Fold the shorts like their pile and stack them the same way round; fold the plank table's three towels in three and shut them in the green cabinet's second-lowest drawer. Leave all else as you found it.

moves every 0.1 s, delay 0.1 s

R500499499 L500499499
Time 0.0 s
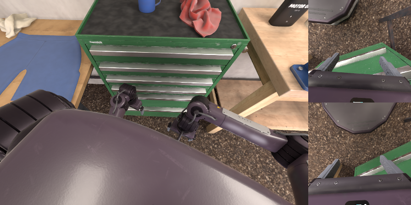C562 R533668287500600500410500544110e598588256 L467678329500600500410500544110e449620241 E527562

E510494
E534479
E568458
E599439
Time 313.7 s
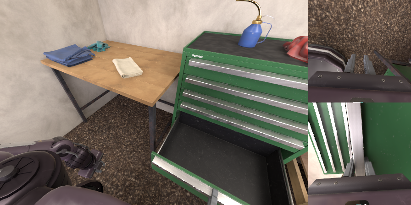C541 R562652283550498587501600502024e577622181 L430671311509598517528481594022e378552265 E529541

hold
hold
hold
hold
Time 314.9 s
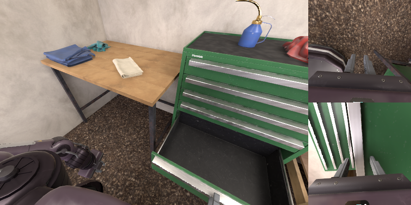C541 R560653278545498589501600502055e577619175 L430671311509598517528481594022e378552265 E529541

R496499483500495500500e502488480
R497500487500496500500e501491486
R499500493
hold
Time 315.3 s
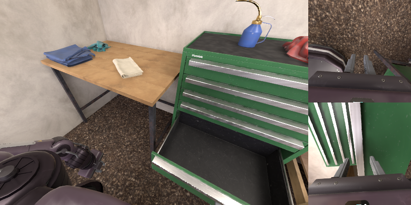C541 R559653271539499592501600501055e578614167 L430671311509598517528481594022e378552265 E529541

hold
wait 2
R500501500
R501502500
R501501500
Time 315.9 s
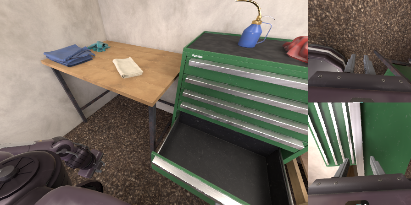C541 R559653271539498592501600501055e578614167 L430671311509598517528481594022e378552265 E529541

hold
hold
R500499499 L500498500
R500496499e500497500 L500496500e500496499
R501493499e500493500 L500493499e500492500
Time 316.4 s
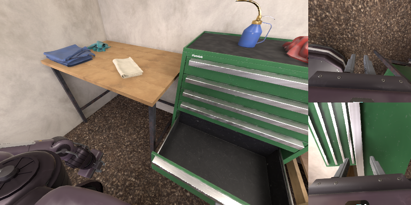C541 R559653271539498592501600501055e578614167 L430670311509598517528481594022e378552265 E529541

R501490500e500489500 L500490499e500489500
R500487500e499486500 L500486499e500486500
R500483499e499483500 L500482500e500483500
R500480499e500480500 L501480500e500480500
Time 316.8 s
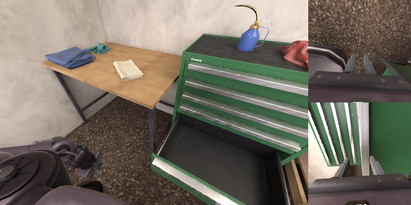C541 R559653271539498592501600501055e578615167 L429671311509598517528481594022e378553265 E529541

R501478499e501479500 L501477500e500478499
R501475500e502478499 L500474499e500477496
R500475500e502478499 L500474499e500477496
R500477499e501479499 L501476499e500478498
